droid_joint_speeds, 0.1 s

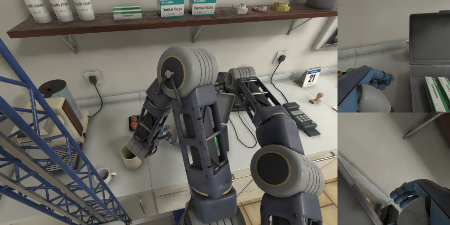R joints -61 63 37 34 -38 35 7, 442 636 246, 7 29 -96, 22 93 29, 53, tips 13 7 105, 18 73 105, 3 73 105, -10 73 102. L joints 90 33 -34 140 105 69 -103, 182 513 98, 70 5 -71, 7 -100 0, 81, tips 13 10 104, 18 -88 105, 3 -89 105, -10 -88 102. Torso joints 601. Camera 79 81 685, 15 70 -70, 98 -21 0

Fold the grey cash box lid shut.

[0.00, 0.00, 0.00, 0.00, 0.00, 0.00, 0.00, 0.33, 0.000, 0.000, 0.000, 0.000, 0.000, 0.000, 0.000, 0.000, 0.000, 0.000, 0.000, 0.000, 0.00, 0.00, 0.00, 0.00, 0.00, 0.00, 0.00, 0.00, 0.000, 0.000, 0.000, 0.000, 0.000, 0.000, 0.000, 0.000, 0.000, 0.000, 0.000, 0.000, 0.000]
